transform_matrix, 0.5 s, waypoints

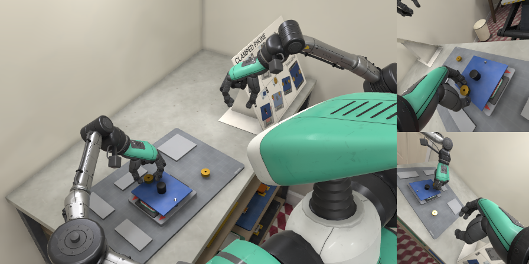R 468 -161 251, 1 0 -100, 84 54 1, 34, tips 15 22 124, 24 71 125, 6 72 125, -10 41 66, -21 39 60. L 562 97 59, -1 1 -100, 32 95 1, 32, tips 15 -24 124, 24 -71 126, 6 -71 126, -10 -40 61, -22 -40 55. Base. Camera -58 425 795, 59 -49 -64, -65 -76 -1
right matrix: -0.538 0.843 0.006 0.468 0.843 0.538 0.003 -0.161 -0.001 0.007 -1.000 0.251; gripper: 0.034; thumb: 0.015 0.022 0.124; index: 0.024 0.071 0.125; middle: 0.006 0.072 0.125; ring: -0.010 0.041 0.066; little: -0.021 0.039 0.060
left matrix: -0.949 0.317 -0.006 0.562 0.316 0.949 0.009 0.097 0.009 0.006 -1.000 0.059; gripper: 0.032; thumb: 0.015 -0.024 0.124; index: 0.024 -0.071 0.126; middle: 0.006 -0.071 0.126; ring: -0.010 -0.040 0.061; little: -0.022 -0.040 0.055
base: 0.000 0.000 0.000

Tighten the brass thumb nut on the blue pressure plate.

right matrix: -0.538 0.843 0.007 0.467 0.843 0.538 0.002 -0.160 -0.002 0.007 -1.000 0.251
left matrix: -0.771 -0.636 -0.002 0.560 -0.636 0.771 0.003 0.099 0.000 0.004 -1.000 0.061; gripper: 0.033; thumb: 0.015 -0.023 0.124; middle: 0.007 -0.071 0.125; ring: -0.010 -0.040 0.065; little: -0.022 -0.040 0.059
